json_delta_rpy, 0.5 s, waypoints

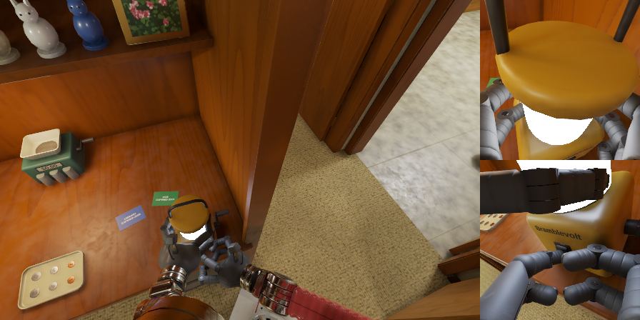R 210 362 59, 10 92 -37, 92 -23 -32, 0, tips 0 -2 147, 18 10 108, -18 11 108, -18 -11 108. L 253 410 134, 88 29 -38, 35 -93 9, 70, tips 19 45 146, 18 -41 146, -18 -45 146, -18 42 146. Camera 84 213 756, 54 21 -81, 40 -91 3

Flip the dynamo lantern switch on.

{"right": {"position": {"x": -15.9, "y": -63.2, "z": 16.5}, "rotation": {"roll": 0.1, "pitch": -0.7, "yaw": 0.0}, "thumb": {"thumb_x": 0.6, "thumb_y": 2.1, "thumb_z": -0.9}, "index": {"index_x": 0.0, "index_y": 0.1, "index_z": 0.7}, "middle": {"middle_x": 0.0, "middle_y": 0.6, "middle_z": 0.0}, "ring": {"ring_x": 0.0, "ring_y": -0.1, "ring_z": -0.1}}, "left": {"position": {"x": 2.3, "y": 10.8, "z": 23.1}, "rotation": {"roll": -0.9, "pitch": 0.0, "yaw": -0.9}, "grip": 0.45, "thumb": {"thumb_x": -0.6, "thumb_y": -33.8, "thumb_z": -7.3}, "index": {"index_x": 1.0, "index_y": 50.5, "index_z": -21.8}, "middle": {"middle_x": 1.0, "middle_y": 52.4, "middle_z": -18.7}, "ring": {"ring_x": 1.0, "ring_y": -51.5, "ring_z": -18.1}}}
